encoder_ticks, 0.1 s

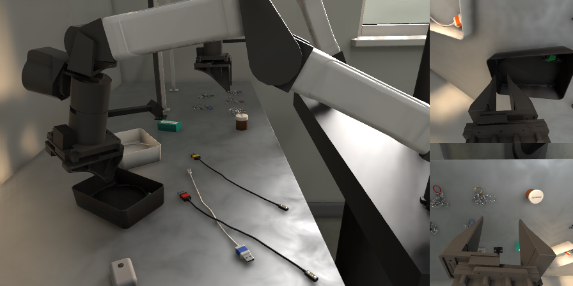R joints 4 25 89 67 88 7, 391 -265 109, -2 2 -100, 5 100 2, 75. L joints 6 65 35 63 88 61, 611 199 49, 28 -7 -96, -78 57 -27, 24. Camera 368 718 335, 7 -92 -39, -100 -6 -2
2097,2336,3061,2807,3055,2126,75,2114,2785,2451,2768,3047,2737,24

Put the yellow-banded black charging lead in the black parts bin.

2097,2336,3061,2807,3055,2126,75,2115,2751,2441,2788,3047,2737,24
